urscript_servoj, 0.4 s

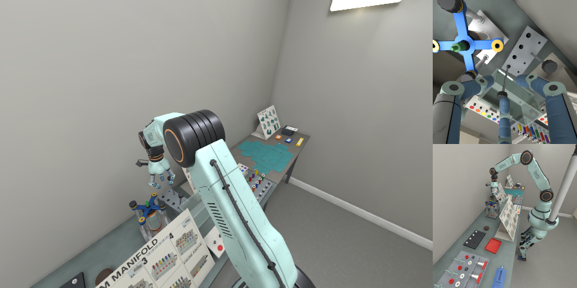R joints 6 32 82 1 61 74, 559 -56 266, -1 0 -100, 17 -99 0, 39, tips 0 -27 146, 24 14 147, -24 14 147. Torso joints 309. Base. Camera 30 143 804, 57 -63 -53, -74 -67 0
servoj([0.1001, 0.5546, 1.4375, 0.0105, 1.0636, 1.2947])
rq_move(185)
set_thumb([0.000, -0.027, 0.146])
set_index([0.024, 0.014, 0.147])
set_middle([-0.024, 0.014, 0.147])
set_torso([0.309])
set_base([0.000, 0.000, 0.0000])

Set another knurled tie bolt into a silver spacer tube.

servoj([0.1448, 0.6454, 1.2794, 0.0173, 1.1265, 0.4108])
rq_move(184)
set_thumb([0.000, -0.028, 0.146])
set_index([0.025, 0.014, 0.147])
set_middle([-0.024, 0.013, 0.147])
